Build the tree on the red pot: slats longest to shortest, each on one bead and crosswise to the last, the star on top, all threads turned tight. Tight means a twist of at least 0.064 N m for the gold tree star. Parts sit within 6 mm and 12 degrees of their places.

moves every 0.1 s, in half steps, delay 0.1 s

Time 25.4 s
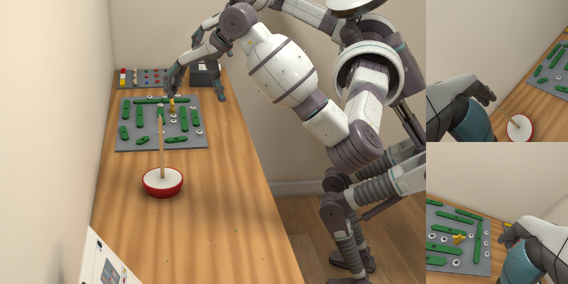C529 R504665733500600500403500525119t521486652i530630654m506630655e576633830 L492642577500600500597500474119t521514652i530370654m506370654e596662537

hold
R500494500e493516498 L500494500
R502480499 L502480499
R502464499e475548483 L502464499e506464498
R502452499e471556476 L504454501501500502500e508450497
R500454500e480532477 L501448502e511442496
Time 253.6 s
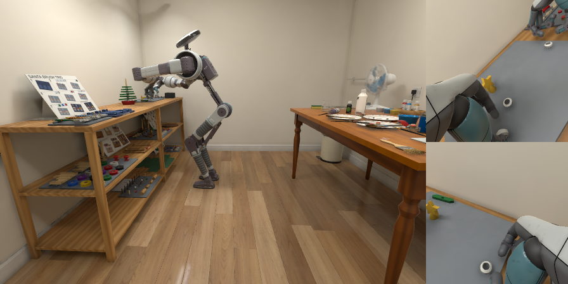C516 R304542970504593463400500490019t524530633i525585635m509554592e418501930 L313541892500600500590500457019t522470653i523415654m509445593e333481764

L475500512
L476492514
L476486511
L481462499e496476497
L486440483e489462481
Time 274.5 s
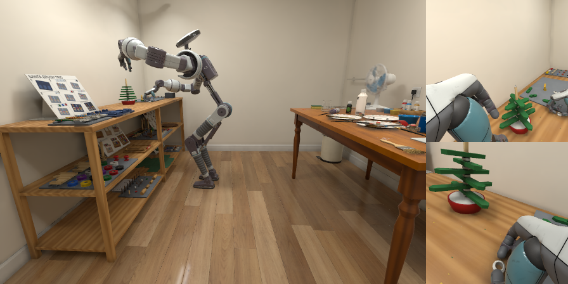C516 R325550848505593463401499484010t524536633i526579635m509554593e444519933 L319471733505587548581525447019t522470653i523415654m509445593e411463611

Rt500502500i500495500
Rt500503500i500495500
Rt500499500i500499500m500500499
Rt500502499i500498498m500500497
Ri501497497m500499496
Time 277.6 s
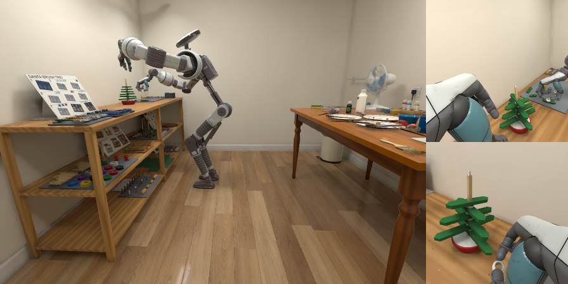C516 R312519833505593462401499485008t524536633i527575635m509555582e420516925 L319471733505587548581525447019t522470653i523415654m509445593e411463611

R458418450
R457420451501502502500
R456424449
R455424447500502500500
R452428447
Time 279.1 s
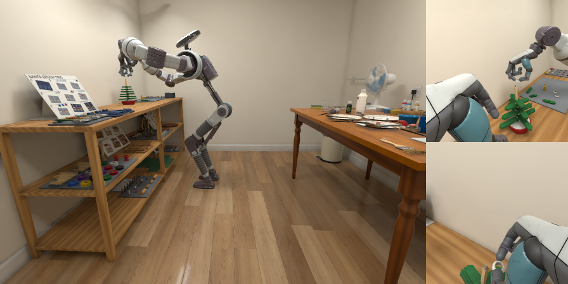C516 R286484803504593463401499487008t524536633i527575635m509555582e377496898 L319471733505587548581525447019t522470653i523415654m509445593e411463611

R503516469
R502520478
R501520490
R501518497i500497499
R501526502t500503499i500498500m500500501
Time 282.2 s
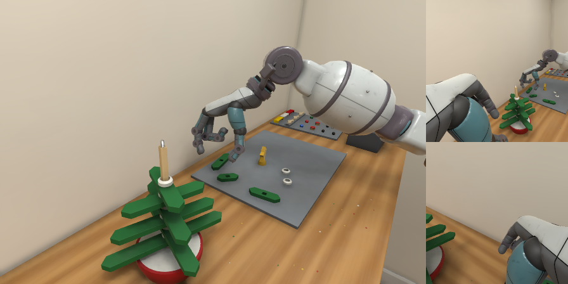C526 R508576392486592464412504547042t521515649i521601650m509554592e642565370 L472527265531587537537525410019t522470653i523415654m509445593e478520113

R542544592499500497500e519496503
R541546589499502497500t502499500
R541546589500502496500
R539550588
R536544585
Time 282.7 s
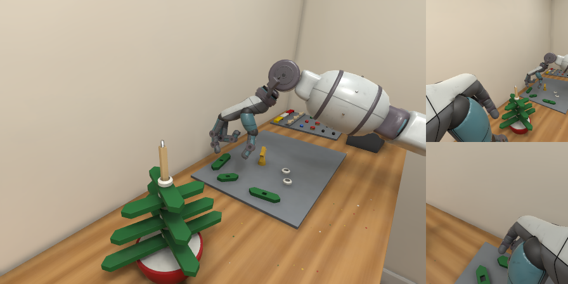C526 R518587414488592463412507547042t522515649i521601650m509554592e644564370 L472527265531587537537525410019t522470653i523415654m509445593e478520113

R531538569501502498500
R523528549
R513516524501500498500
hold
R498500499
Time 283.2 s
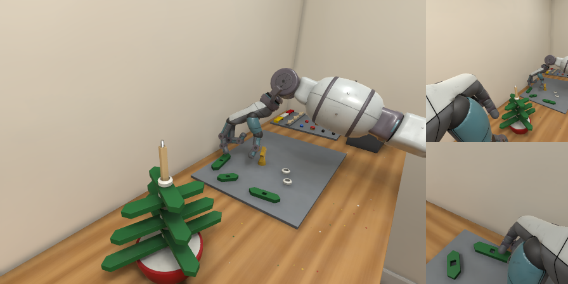C526 R524595427489592463412508547042t522515649i521601650m509554592e643564370 L472527265531587537537525410019t522470653i523415654m509445593e478520113

hold
hold
hold
R493506492
R486510482501502503500
R483512476
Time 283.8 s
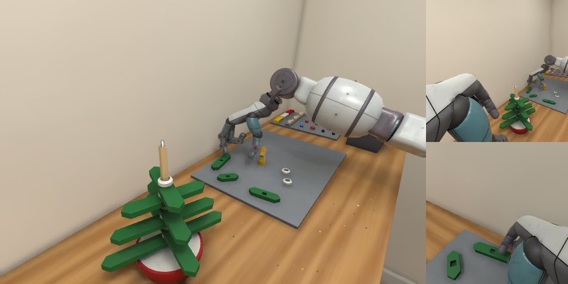C526 R523595426489592463412508548042t522515649i521601650m509554592e643566369 L472527265531587537537525410019t522470653i523415654m509445593e478520113

R486512480502502501500
R490514488502500501500e504504500
R495516496
R500510500
R503510499
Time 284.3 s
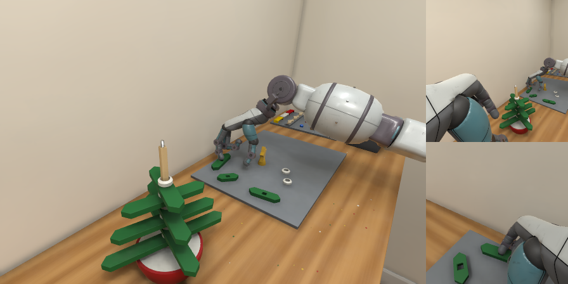C526 R520598423487593465413506548042t522515649i522601650m509554592e644567369 L472528265531587537537525410019t522470653i523415654m509445593e478520113

R504510495i500501500
R508510493
R511510492
R513510491
R511510492i500496501
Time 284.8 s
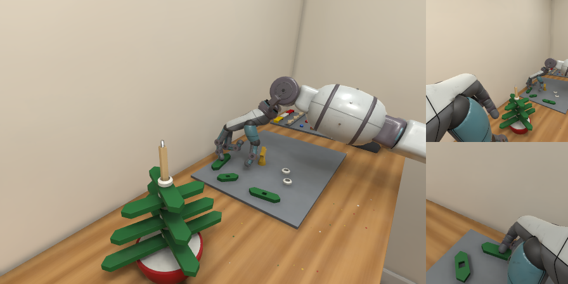C526 R521598422486593465413505549044t522515649i521605649m509554592e646568369 L472527265531587537537525410019t522470653i523415654m509445593e478520113

Ri500495501
hold
Ri501493500
R501508498t500501497i500495500
R501496498t502505490i501496500
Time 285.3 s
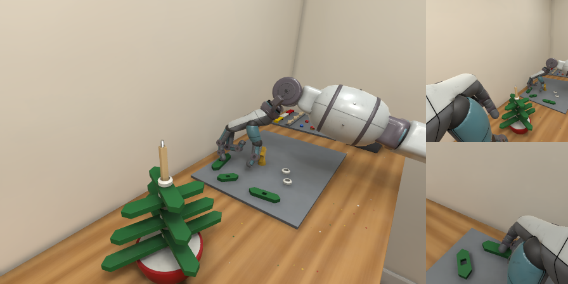C526 R522598421486593465413505549044t521515649i521604650m509554592e648568369 L472527265531587537537525410019t522470653i523415654m509445593e478520113

R501482498t503509485i500498500
R496484505t502510488
R491496513500500500500t501510493
R489506517501500503500t499499503i500497499
R489508519t500497501i500499498
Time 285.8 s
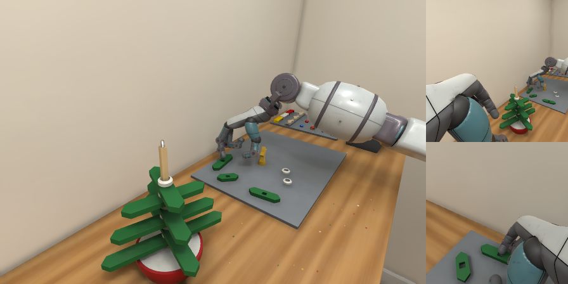C526 R521596422487593465413506548029t524528633i521601650m509554592e645567369 L472527265531587537537525410019t522470653i523415654m509445593e478520113

R488508521503500504500t500499499i501496492
R488508521503502504500t501501497i503494487
R489508519503502504500i503492488
R489508517503500504500t500501500i502491494
R489508517503500504500i501496498
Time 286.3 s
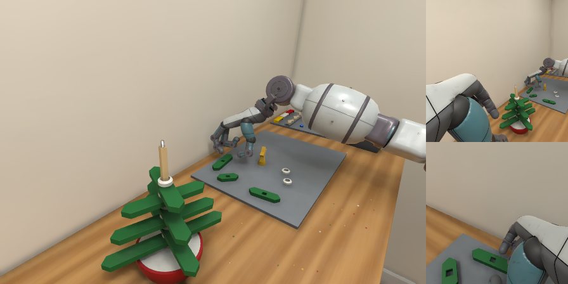C526 R518598428483593466413502549026t524526633i525591636m509554592e641567369 L472527265531587537537525410019t522470653i523415654m509445593e478520113

R490506515i501496500
Rt500501500i500498500
Rt500503500i500498500
R500500500t500501499
Rt500503499i500497499m500500498
R498502499499502502500t500502500i500498500m500500501
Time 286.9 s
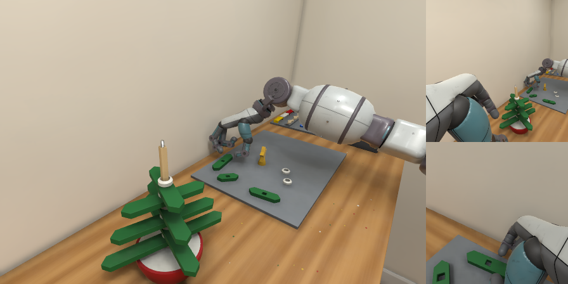C526 R517599430482593467413501549021t524529634i525586635m509554592e638567368 L472527265531587537537525410019t522470653i523415654m509445593e478520113

R487512491501504503500t500504500i501495500
R475522483502506501500t500504500i500496500
R477526480502508501500t500504500i501495500
R487524485501510503500t500503500i500495500
R495516491501506503500t500503500i501495500
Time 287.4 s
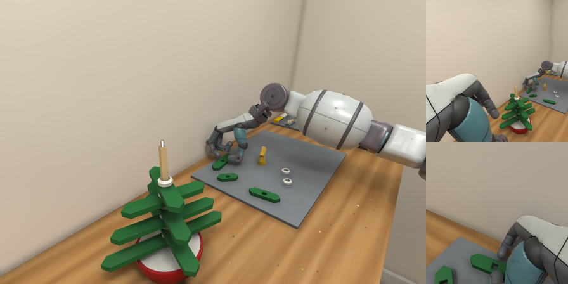C526 R512604427479593469415499553013t524534633i526579635m509554593e639571367 L472528265532587537537525410019t522470653i523415654m509445593e478520113

R499506497t500503500i501495500
Rt500500499i500499499m500500499
Rt500503498i500496498m500500497
Rt501506497i501494496m500499496
Ri501494497m500500496
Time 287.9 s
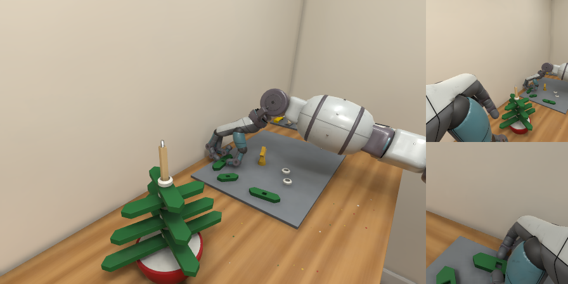C526 R512605427478593470416498555011t524535633i526577635m509554592e639572366 L472527265531587537537525410019t522470653i523415654m509445593e478520113

Rt500507498i501492497m500500496
Rm500500496
Rm500500496
R500498500m500500496e503492504
R499480497
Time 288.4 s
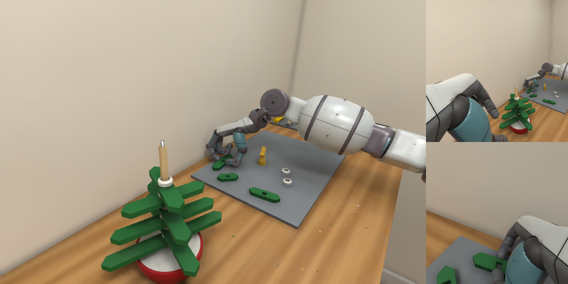C526 R512605427478593470416498555009t524536633i526577635m509554585e639571367 L472527265531587537537525410019t522470653i523415654m509445593e478520113

R498456490500502500500t501506498m500500496
R490438466500504500500
R482432442500508500500
R477432429500510500500m500501498
R477432424499512497500
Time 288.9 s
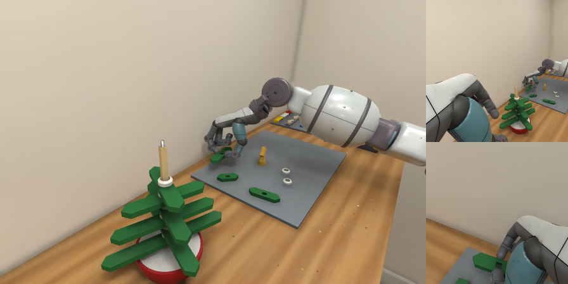C526 R509592418477593471419498559009t524536633i526577635m509554580e643568368 L472527265532587537537525410019t522470653i523415654m509445593e478520113

R477434424499512497500
R475434423500510500500e496482507
R476434421500510500500e492480507
R478432422498510499500
R475432423498510499500
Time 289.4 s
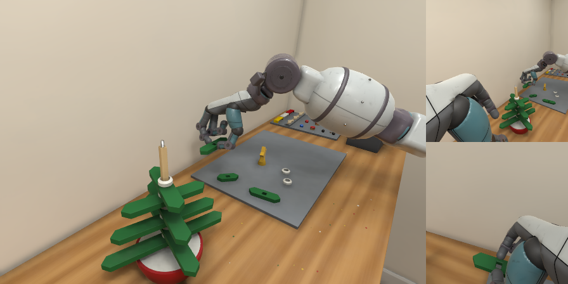C526 R503574397474593474426498567010t524536633i526577635m509555579e641564370 L472527265532587537537525410019t522470653i523415654m509445593e478520113

R475434423498510499500
R475434423498510499500
R476436421498510499500
R475436419500510500500e457472501
R476440417501510498500
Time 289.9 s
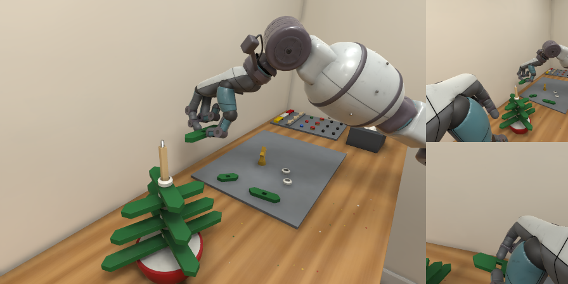C526 R497558378472593475432499574010t525536633i526577635m509555579e634560370 L472527265532587537537525410019t522470653i523415654m509445593e478520113

R474442416501510498500
R473450413498512499500
R472458413498512499500
R473466413501510498500e439478488
R478480427501506498500e450482489
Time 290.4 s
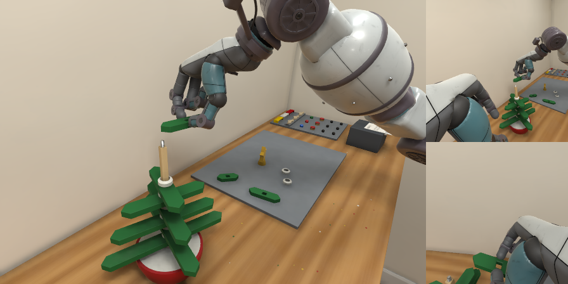C526 R490543355469592478441500581010t525536633i526577635m509555579e619554369 L472527265532587537537525410019t522470653i523415654m509445593e478520113

R483494445498504499500e465494490
R492502471e481500493
R497500492e494498499
R501500503500500500500
hold
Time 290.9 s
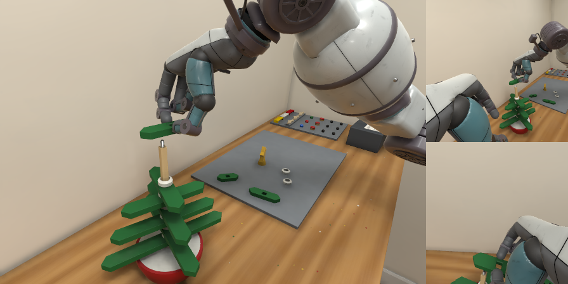C526 R486541343469593479444500583010t525536633i526577635m509555579e611552367 L472528265531587537537525410019t522470653i523415654m509445593e478520113

R499500497
R492502485
R484506474
R482512473
R486518480
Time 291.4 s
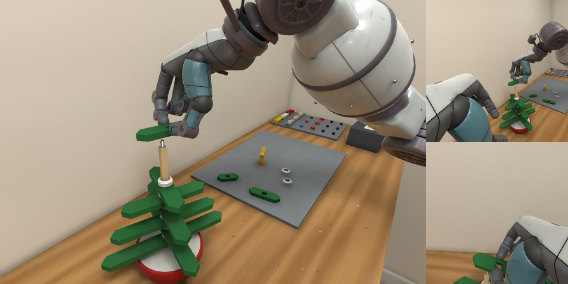C526 R484541341469593479444500583010t525536633i526577635m509555579e609552366 L472527265531587537537525410019t522470653i523415654m509445593e478520113

R494520490
R499518497
R502520501
R500528500
R500546500
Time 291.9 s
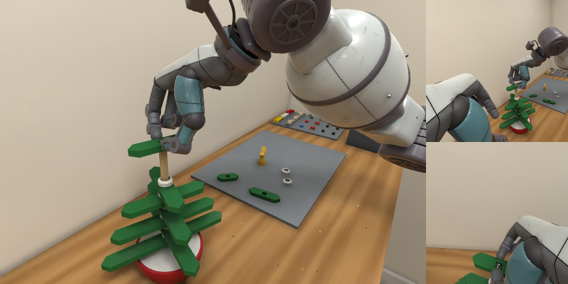C526 R482546338469593479444500583010t525536633i526577635m509555579e607555365 L472527265531587537537525410019t522470653i523415654m509445593e478520113

R500560500e519528498
R500554500
R502538501
R500520500
R500506500
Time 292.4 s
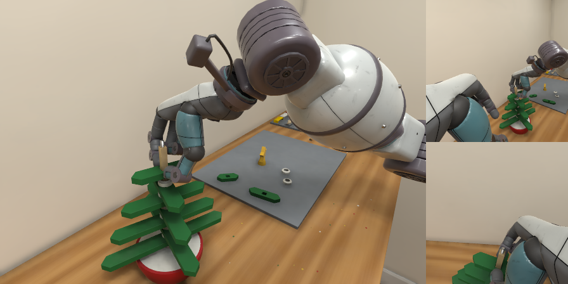C526 R483559338469593479444500583010t525536633i526577635m509555579e611562364 L472527265531587537537525410019t522470653i523415654m509445593e478520113

hold
hold
R500502500t500505498i501494497
R500504500t500502499i500498499
R500502500t500499500i500501500
R504496502
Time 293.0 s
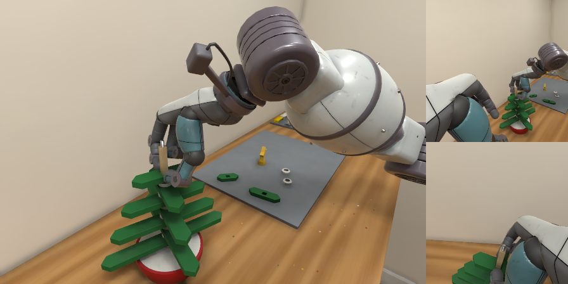C526 R482560338469593479444500583010t525536633i526577635m509555579e612562364 L472527265531587537537525410019t522470653i523415654m509445593e478520113

R516488512t500499500i500501500
R534484526t500498500i500501500
R555492543500496500500t500497500i499504500m500499503
R570506557498492499500t500495500i499507500m500500507e587504523
R576522564498488499500t499497500m500500507e603508522
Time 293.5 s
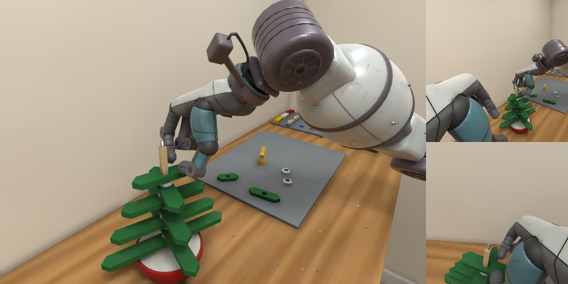C526 R491558344469593478443500582015t525532633i526580635m509555581e624562367 L472527265532587537537525410019t522470653i523415654m509445593e478520113

R575530566499486502500t499499500m500500508e607512517
R573538565500486500500m500500507e607516510
R572536567500486500500e606512506
R572538567498484499500m500500503e602506501
R572542567498486499500e599506498
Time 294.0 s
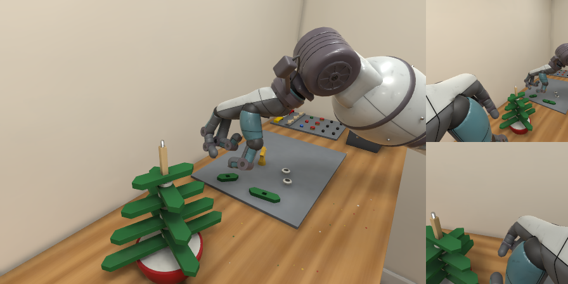C526 R511567362472593475433500574019t524530633i525585635m509555592e652565370 L472527265531587537537525410019t522470653i523415654m509445593e478520113

R572542567498486499500e594502495
R573542565500486500500e591500491
R571542564499486502500e586498489
R569544563497486501500e580496488
R569546563498486499500
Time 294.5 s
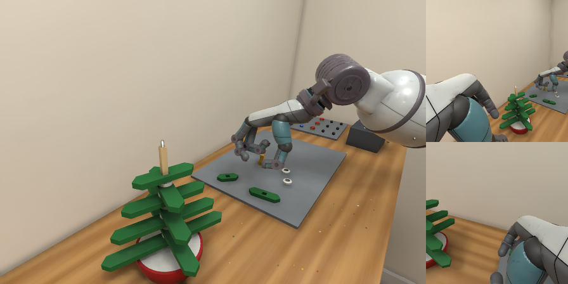C526 R531578379476593471423500564019t524531633i525585635m509554592e676565367 L472527265531587537537525410019t522470653i523415654m509445593e478520113

R569548563500488500500
R569550563500488500500
R570550561500488500500
R567550559500488500500
R563548558500488500500
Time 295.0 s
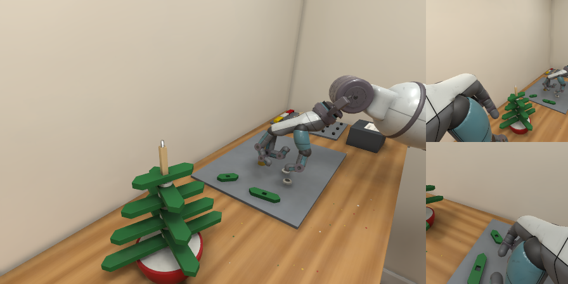C526 R548590394479593469417500555019t524531633i525585635m509554592e689564364 L472527265531587537537525410019t522470653i523415654m509445593e478520113

R550540547500490500500
R537530534
R519516516500498500500e510494498
hold
R500500500
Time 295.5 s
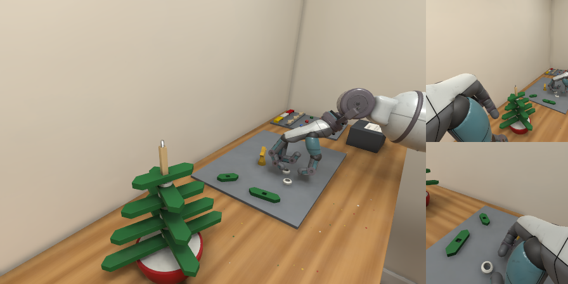C526 R560599405481593467413499549019t524531633i525585635m509554592e695564361 L472527265531587537537525410019t522470653i523415654m509445593e478520113

hold
R498502499t500502500i500498500
R488510488t500505500i500495500
R480520477
R480526477502500501500i500495500
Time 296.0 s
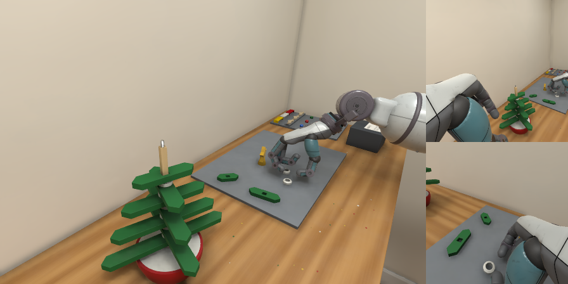C526 R558601402481593467413500549013t524534633i526581635m509554592e694565361 L472527265531587537537525410019t522470653i523415654m509445593e478520113

R488522483t500502500i501495500
R495514491i501495500
Rt500502500i501495500
R500502500t500503500i500495500
Rt500499500i500499500
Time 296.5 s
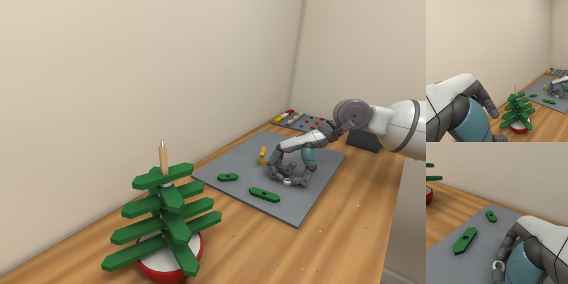C526 R556604400481593468413499549008t524537634i526575636m509554592e694567361 L472527265531587537537525410019t522470653i523415654m509445593e478520113

Rt500501499i500498498m500500499
Rt501502498i501497497m500499496
Ri501497498
Rt501504499i501496499m500500496
Rt500504499m500500496
Rm500500496
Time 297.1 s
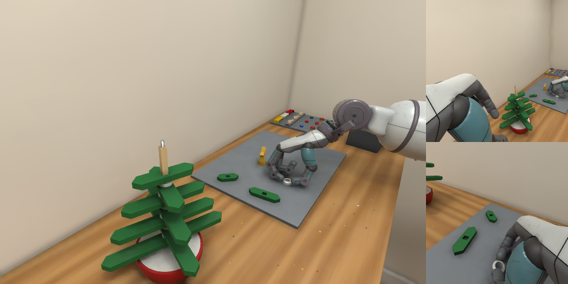C526 R556605400481593468413499549008t525536633i527575635m509554588e694567361 L472527265531587537537525410019t522470653i523415654m509445593e478520113

Rm500500496
hold
Rm500501497
R500500500
R500494500
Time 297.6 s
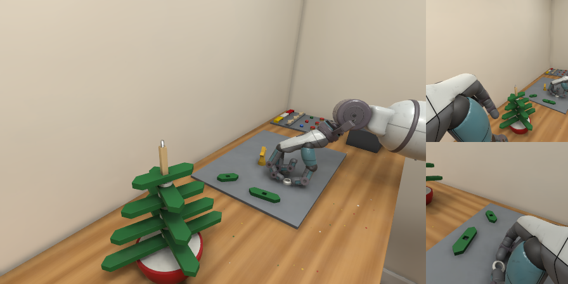C526 R556604400481593468413499549008t524536633i527575636m509555582e694567361 L472527265531587537537525410019t522470653i523415654m509445593e478520113

R500486500
R500478500
R500478500
R500486500
R500494500
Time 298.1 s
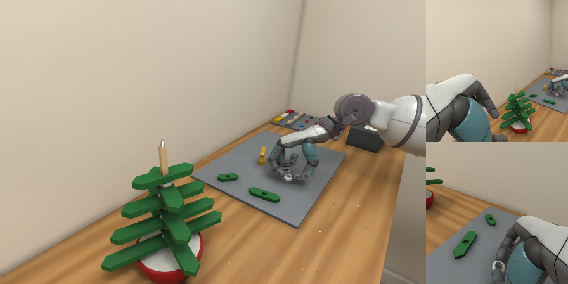C526 R556600400481593468413499549008t524536633i527575636m509555582e694565361 L472527265531587537537525410019t522470653i523415654m509445593e478520113

hold
hold
R490484493
R478464482
R459448466
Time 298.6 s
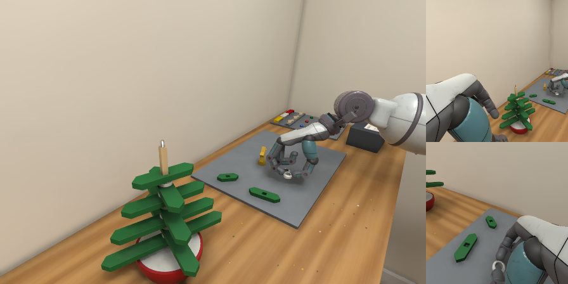C526 R555598399481593468413499549008t524536633i527575636m509555582e694565361 L472527265531587537537525410019t522470653i523415654m509445593e478520113

R444442455
R438438449e450492520
R435436450
R435434450
R436436449
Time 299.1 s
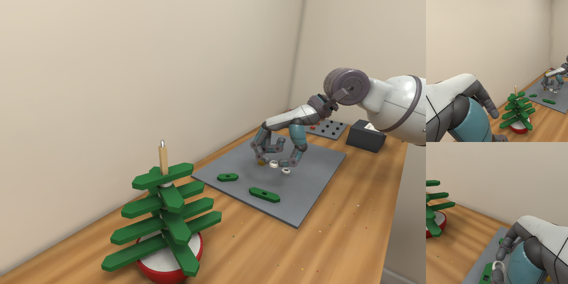C526 R540581387481593468413499549008t524536633i527575636m509555582e682564366 L472527265531587537537525410019t522470653i523415654m509445593e478520113

R436436449
R436438449
R436436449e426482515
R436436449e424478514
R434436448e420476512
